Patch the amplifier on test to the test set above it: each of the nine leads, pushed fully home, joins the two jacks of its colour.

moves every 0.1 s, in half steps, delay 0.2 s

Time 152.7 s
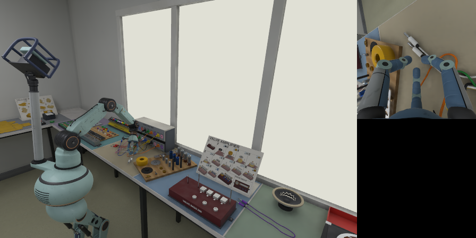C518 R406702627505579438494562578024t500480647i517511647m483510646e367592615

R500518500
R502512500
R504506498
R506504496
R504508496
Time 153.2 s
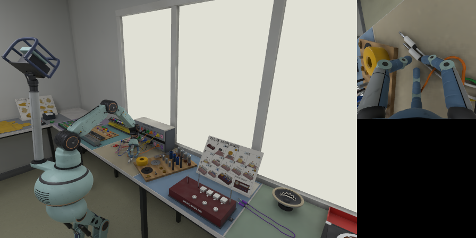C518 R407706627505579438494562578024t500480647i518510647m483510646e369595616

R502512496
R500512496
R500512496m500501501
R502512496500500500500
R502510494i500504501m500504502
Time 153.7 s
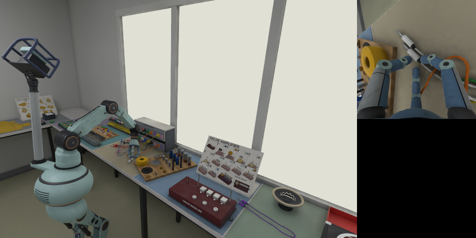C518 R407707626505579439494562579022t500480647i517507646m483508645e369596616

Rm499505502
Ri500506502m498506502
Rt500498500i498503502m500504502
Rt500495500i479491490m521490488
hold
